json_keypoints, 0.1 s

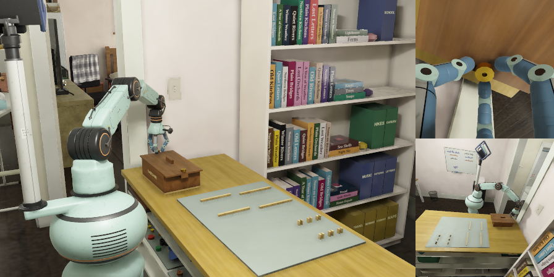R 515 -423 920, 0 0 -100, 0 100 0, 30, tips 0 -23 146, 20 12 146, -20 11 146. Base. Camera -1493 242 1586, 87 -41 -28, -43 -90 -1
{"arm": {"points": [514.5, -423.4, 1040.0, 515.0, -448.4, 920.0, 514.8, -398.3, 920.0], "thumb": [0.0, -23.3, 146.1], "index": [19.9, 11.5, 146.3], "middle": [-19.9, 11.3, 146.5]}, "base": [0.0, 0.0, 0.000]}

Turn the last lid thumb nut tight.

{"arm": {"points": [515.5, -422.9, 1040.0, 525.5, -442.0, 920.0, 505.9, -403.4, 920.1], "thumb": [0.0, -20.8, 145.6], "index": [18.0, 10.6, 145.3], "middle": [-17.4, 10.3, 145.5]}, "base": [-0.1, 0.0, 0.000]}
